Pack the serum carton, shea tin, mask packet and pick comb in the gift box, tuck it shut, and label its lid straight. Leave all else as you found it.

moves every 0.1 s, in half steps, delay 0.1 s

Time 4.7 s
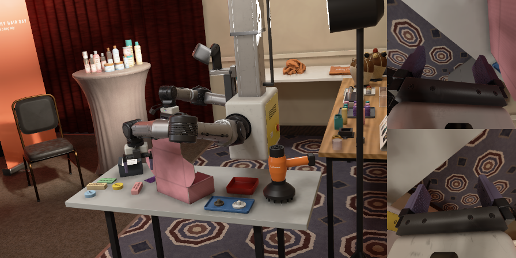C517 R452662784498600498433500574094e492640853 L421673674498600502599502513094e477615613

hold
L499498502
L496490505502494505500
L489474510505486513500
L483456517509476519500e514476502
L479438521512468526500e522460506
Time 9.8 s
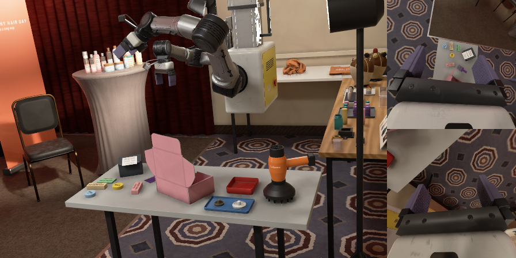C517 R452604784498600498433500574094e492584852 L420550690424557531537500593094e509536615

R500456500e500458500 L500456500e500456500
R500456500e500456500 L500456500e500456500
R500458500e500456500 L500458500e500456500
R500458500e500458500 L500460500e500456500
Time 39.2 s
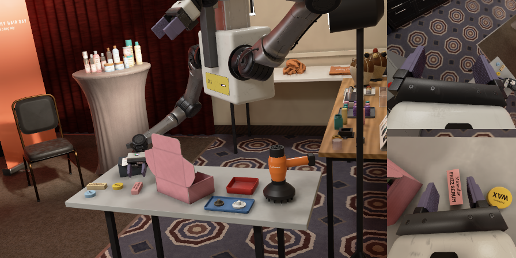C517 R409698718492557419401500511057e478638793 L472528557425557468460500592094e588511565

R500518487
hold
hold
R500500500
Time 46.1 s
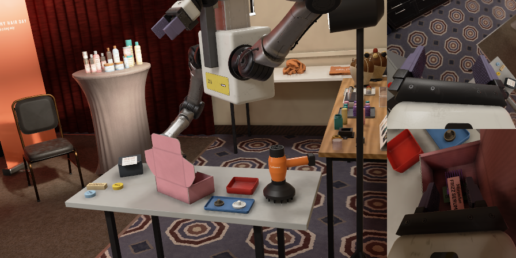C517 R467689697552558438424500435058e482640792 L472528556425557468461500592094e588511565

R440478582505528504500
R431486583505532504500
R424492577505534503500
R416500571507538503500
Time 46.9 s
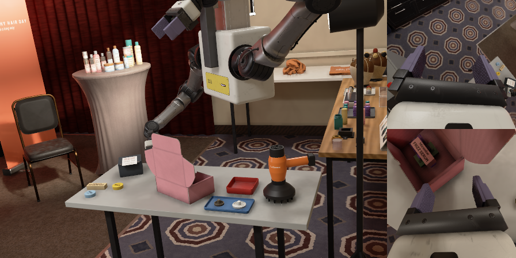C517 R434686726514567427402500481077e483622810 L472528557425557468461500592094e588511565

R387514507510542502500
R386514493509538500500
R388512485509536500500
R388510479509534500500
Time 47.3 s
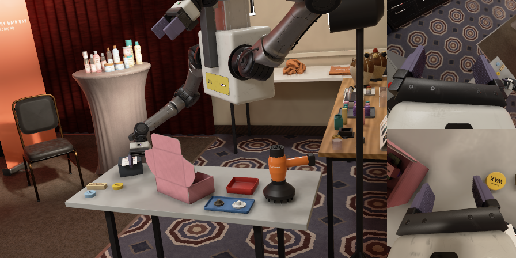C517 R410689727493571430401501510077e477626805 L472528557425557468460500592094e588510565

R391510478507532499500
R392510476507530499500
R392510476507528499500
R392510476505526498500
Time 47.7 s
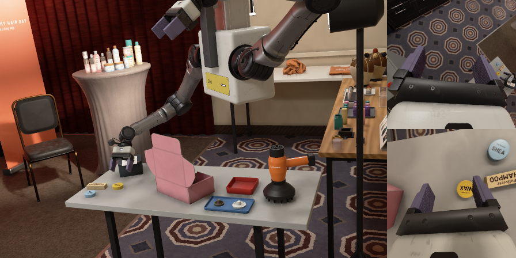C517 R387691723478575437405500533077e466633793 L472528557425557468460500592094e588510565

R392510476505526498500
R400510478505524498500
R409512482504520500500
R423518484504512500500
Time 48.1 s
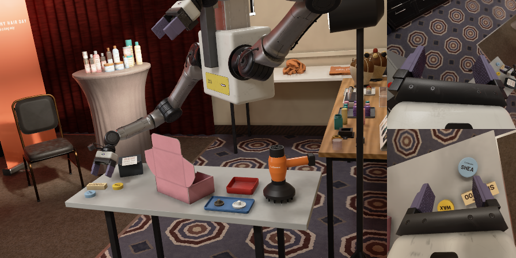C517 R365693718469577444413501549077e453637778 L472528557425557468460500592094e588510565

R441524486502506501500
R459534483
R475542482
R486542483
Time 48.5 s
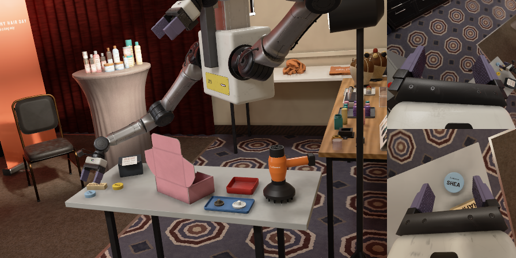C517 R354699715467577446415500553077e444637764 L472528557425557468460500592094e588510565

R491536487
R496520494
hold
R500500500
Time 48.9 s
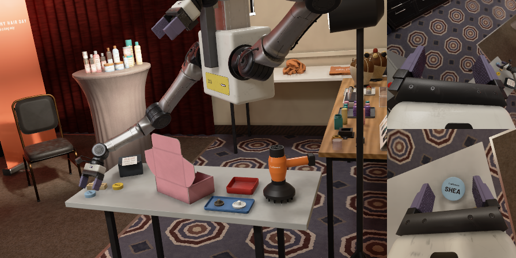C517 R352705712467577446415500553077e441637755 L472528557425557468461500592094e588510565

hold
R501502498
R497514497
R494526493
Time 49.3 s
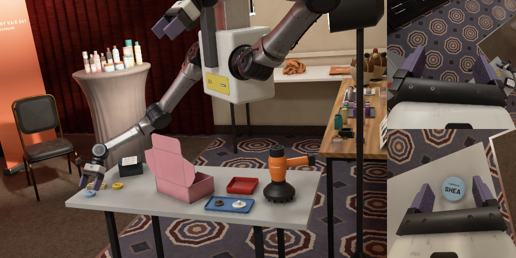C517 R352705712467577446415500553077e441637755 L472528557425557468461500592094e588511565

R492524490
R495518491
R497510497
hold
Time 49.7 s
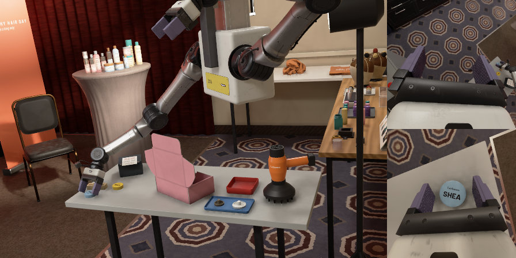C517 R351710710467577446415500553077e438636748 L472528557425557468461500592094e588511565

hold
R499500502500500500474
hold
hold
hold
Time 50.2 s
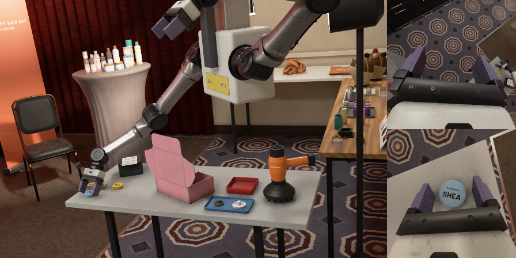C517 R351710711467577446415500553077e437636747 L472528557425557468461500592094e588511565

hold
hold
hold
hold
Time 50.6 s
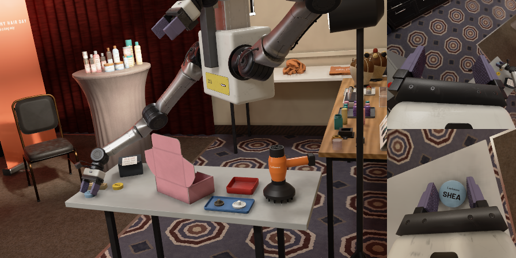C517 R351710711467577446415500553053e437636747 L472528557425557468461500592094e588511565

hold
hold
R500476500
R502456501
R522454506
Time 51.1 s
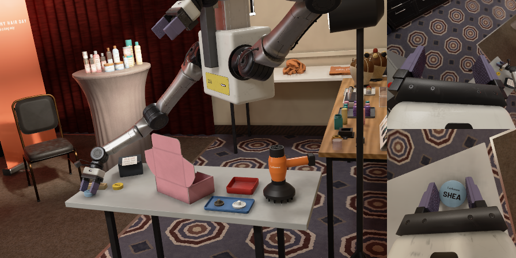C517 R351707710466577446415500553053e438636749 L472528556425557468461500592094e588511565

R545464508
R575472515e562516595
R594474521500500500500
R606474527
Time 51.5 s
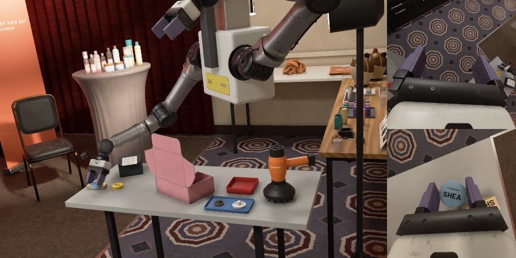C517 R362700713466578447415500553053e447639765 L472528556425557468461500592094e588511565

R608476528501498498500
R608478528503490499500
R606478532505480498500
R610478534505474498500e547456584
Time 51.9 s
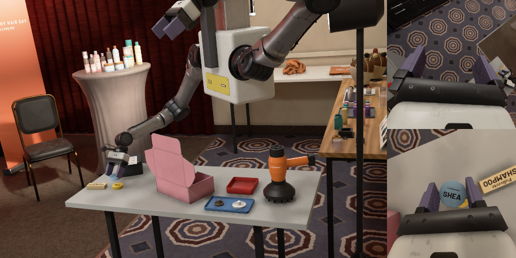C517 R385694719469579447413499549053e463638785 L472528557425557468461500592094e588511565

R611478532505470498500e538446579
R613480528506466496500e532442572
R613482524508462497500e525440565
R613482517507458499500
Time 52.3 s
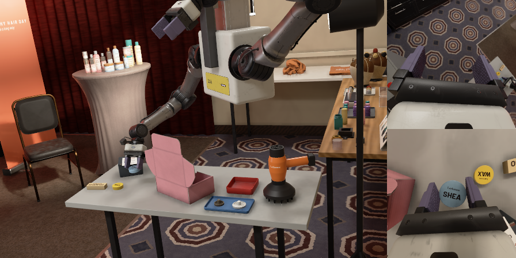C517 R408690725482582445404499529053e472628802 L472528557425557468461500592094e588511565

R615480509505454498500
R615482494503450497500
R613484480502448496500
R609486460498446495500
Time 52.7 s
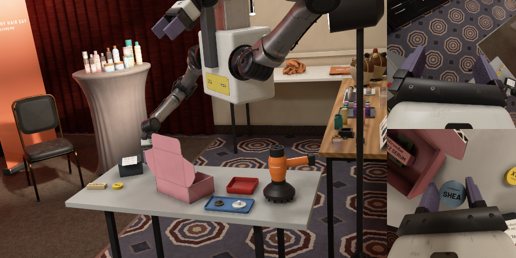C517 R433686725502584446400499495053e475616812 L472528557425557468461500592094e588511565

R602488446498446495500
R594492431495450496500
R586494423493454497500
R577498419491458496500
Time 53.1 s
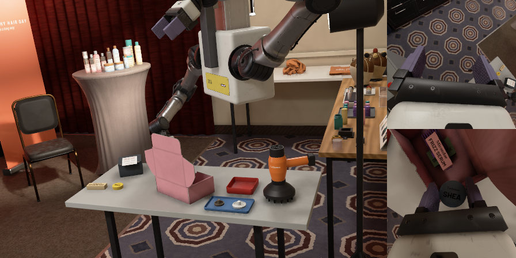C517 R454684713524583449408501460053e475619809 L472528557425557468460500592094e588511565

R565500422491462496500
R553502430493468497500
R540506442493472497500
R527518462495482497500
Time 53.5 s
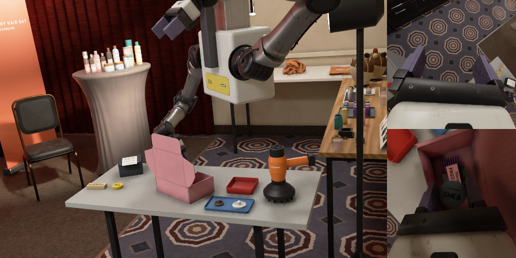C517 R467684698539579452422501437053e474632798 L472528557425557468460500592094e588511565

R514528480496490498500
R505522494
R501508498
hold
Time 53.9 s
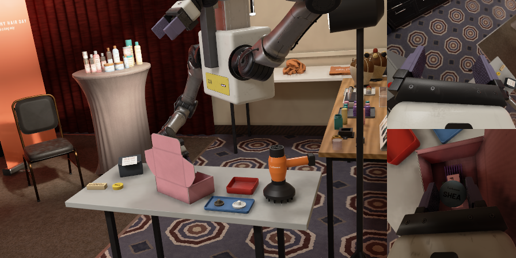C517 R470688694543577454427500432053e474638792 L472528557425557468461500592094e588511565

hold
R500522500
R500544500
R500548500
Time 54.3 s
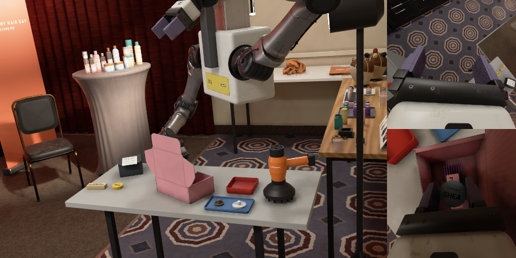C517 R470691694543578454427500432053e475638791 L472528557425557468461500592094e588511565

R499540502
R499530502
R500520500500500500513
R501510498
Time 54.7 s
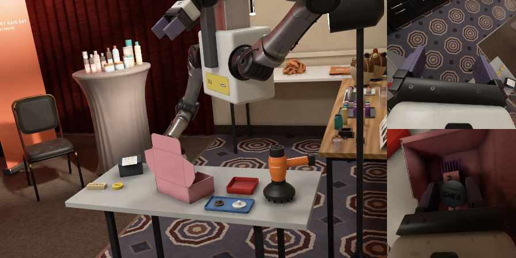C517 R470699694543577453426500432053e476640789 L472528557425557468461500592094e588511565

hold
hold
hold
hold
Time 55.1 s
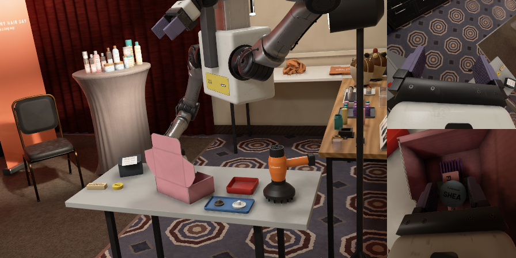C517 R470700694543577453427500432064e476641789 L472528557425557468461500592094e588511565

hold
hold
R499472502500500500467
R498442504
R494416513
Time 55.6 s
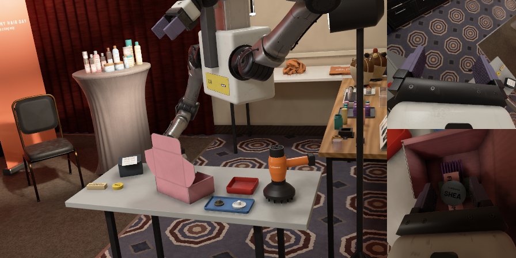C517 R470696694543577453427500432066e476640789 L472528556425557468461500592094e588511565

R491404524
R486398535500500500500
R481398540
R477398540
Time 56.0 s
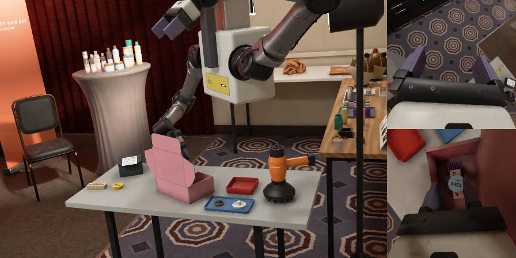C517 R467676699542578454426500432039e472632797 L472528557425557468461500592094e588511565

R474400537500498500500
R470398532502490501500
R467398524505482504500
R465398508507472508500
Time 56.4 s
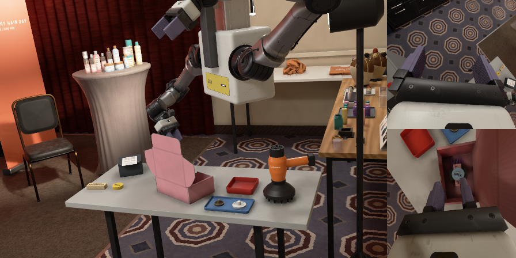C517 R462654707544579457430500429033e464618805 L472528557425557468461500592094e588511565

R467400491508464510500
R470408464509458513500
R477422441510452516500
R490440418508448517500e390528347
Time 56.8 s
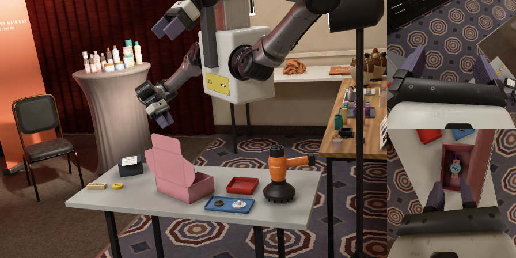C517 R455635703545585474450500413033e449617796 L472528557425557468460500592094e588511565

R502456406507450519500e389492345
R519468403505452518500e396464348
R532478402503456517500e412448353
R547484405501460516500e428440356
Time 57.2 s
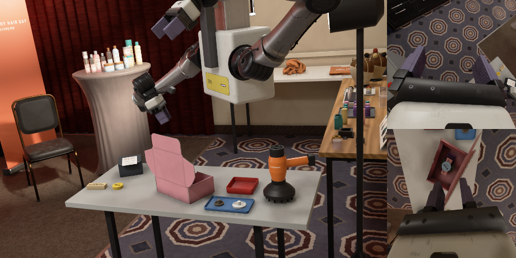C517 R457626684540592494485500401033e426617764 L472528557425557467460500592094e588510566

R557486412500466513500e443430361
R570488420500474509500e465444367
R575486429497484505500e491472372
R575486438
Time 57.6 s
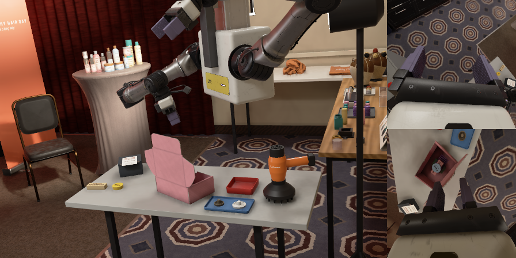C517 R469623666531595503507501400033e414604734 L472528557425557468460500592094e588510566

R569486446498498499500
R554488455
R541490464
R523496480
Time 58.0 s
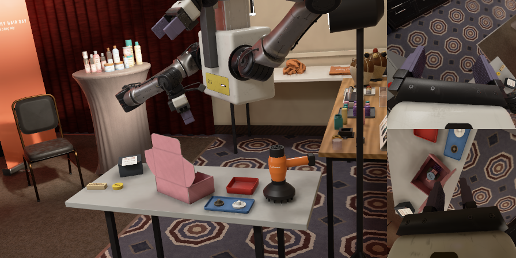C517 R483621655530595503510500400033e417603713 L472528556425557468460500592094e588511566

R508498493
hold
hold
hold
B500500497
